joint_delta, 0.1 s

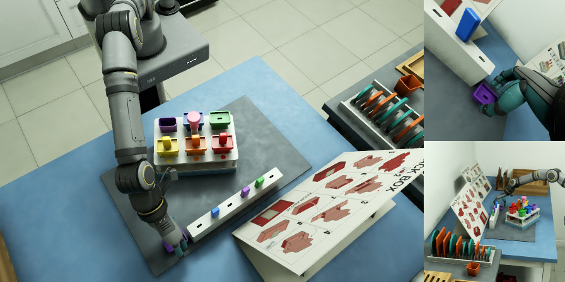R joints 31 63 8 55 19 31 -42, 645 -234 37, 0 0 -100, 100 -1 0, 46, tips 12 10 104, 18 69 105, 4 69 105. Torso joints 545. Base. Camera 817 -258 785, -40 29 -87, 56 83 2

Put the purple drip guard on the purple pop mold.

R502514504497501489494501t500501500i500500500 B500500500
